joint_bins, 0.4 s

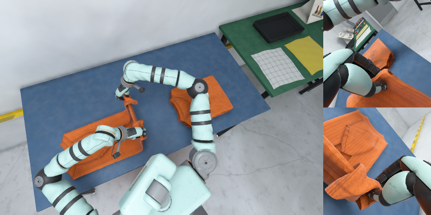R joints 121 59 -91 81 151 -81 -13, 573 -114 1017, -4 -17 -98, 19 97 -17, 3, tips 9 33 104, 14 47 104, 3 50 105. L joints 94 42 -49 118 121 -72 16, 357 -73 1019, -4 -21 -98, 18 96 -21, 4, tips 11 -33 104, 17 -49 105, 3 -50 105. Torso joints 154. Base. Camera 159 2 1821, 30 -28 -91, -57 -82 6

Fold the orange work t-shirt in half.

129 125 127 126 128 128 130 0 128 128 128 128 128 128 128 128 128 125 131 130 130 130 128 126 0 128 128 128 128 128 128 128 128 128 128 134 164 128
